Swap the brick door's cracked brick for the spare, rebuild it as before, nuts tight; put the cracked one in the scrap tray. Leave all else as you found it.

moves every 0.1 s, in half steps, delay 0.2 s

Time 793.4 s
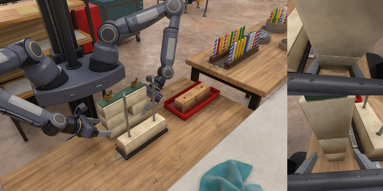C537 R452669417560561551565500424090e362577377 L487672448440562449435500576057e535569517

R520518520
R509508511
R502502504
hold
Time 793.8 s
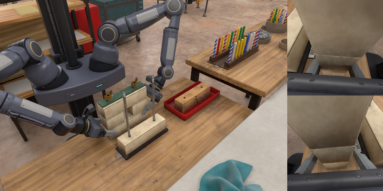C537 R456673421560561551565500424090e367582375 L487672448440562449435500576057e535569517

R500498500500500500460
R498498501500500500460
R498498501500500500460
hold
R500498500500500500460
R500498500500500500460
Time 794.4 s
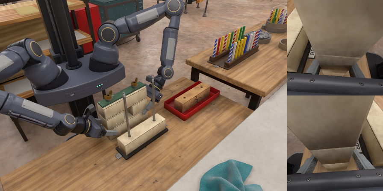C537 R456673421560561551565500424070e367582376 L487672448440561449435500576057e535569517

R499500503500500500490
R499500503500500500490
R499500503500500500490
hold
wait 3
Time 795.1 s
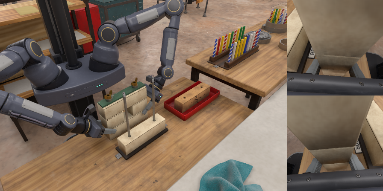C537 R456673421560561551565500424057e367582375 L487672448440561449435500576057e535569517

hold
hold
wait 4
R498490501 L500490500
R498478501 L500478500
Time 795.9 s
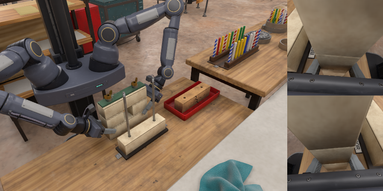C537 R456673421560561551565500424057e367582376 L487672448440561449435500576057e535570517

R498452501 L498452501
R496426502 L497426503
R496406502e493412523 L497406503e459406501
R497386499e492400535 L501386502
